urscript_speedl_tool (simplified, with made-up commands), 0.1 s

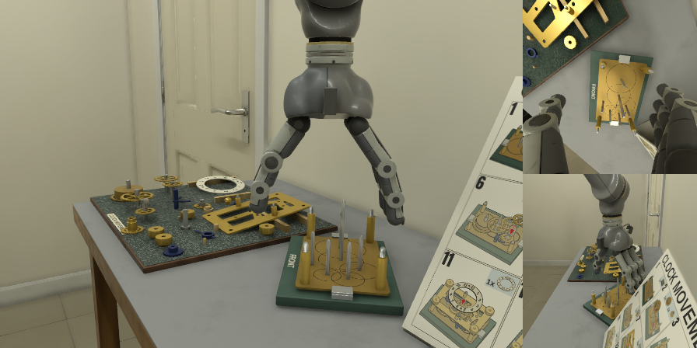R 86 166 570, 1 100 1, 99 -1 -10, 152, tips 0 -90 176, 30 88 178, 0 89 178, -30 88 178. Base. Camera 267, 0 22 97, 100 -1 0

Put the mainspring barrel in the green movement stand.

speedl(in_tool([0.102, -0.125, -0.090, 0.03, 0.01, -0.46]), a=5)
rq_move(0)
set_thumb([0.000, 0.000, 0.000])
set_index([0.000, 0.000, 0.000])
set_middle([0.000, 0.000, 0.000])
set_ring([0.000, 0.000, 0.000])
set_base([0.000, 0.000, 0.00])
